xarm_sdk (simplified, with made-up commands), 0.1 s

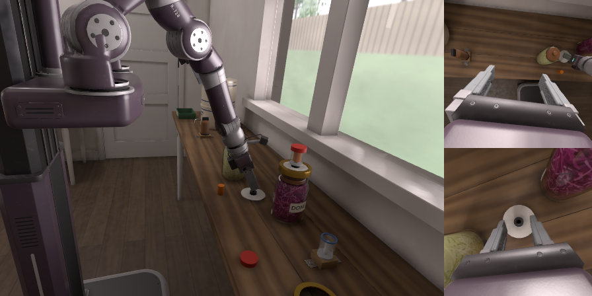R 493 -77 804, 44 -9 -89, -20 -98 0, 50. L 386 274 1101, 46 -8 -89, -17 -98 0, 94. Base. Camera 123 -784 1219, 31 88 -35, 95 -31 7
right.set_servo_cartesian([493.3, -76.8, 804.2, 179.8, -26.7, -11.4])
right.set_gripper_position(449)
left.set_servo_cartesian([386.4, 274.1, 1101.0, 179.9, -27.7, -10.0])
left.set_gripper_position(850)
base.move(0.0, 0.0, 0.0)

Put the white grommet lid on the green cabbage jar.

right.set_servo_cartesian([492.6, -76.1, 797.4, 179.9, -26.9, -11.3])
left.set_servo_cartesian([386.0, 274.1, 1101.0, 179.9, -27.7, -10.0])
base.move(-0.2, 0.1, 0.0)
